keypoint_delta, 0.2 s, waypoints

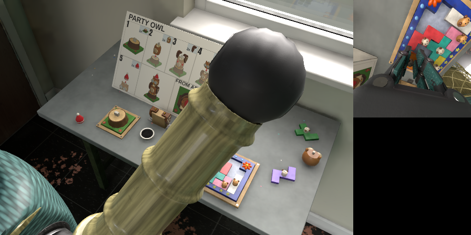R 112 869 619, 0 100 -1, -34 0 -94, 16. Base. Camera 1709, 0 76 65, 100 0 0

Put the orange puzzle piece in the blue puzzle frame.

R499510499494500486505500516 B500500500
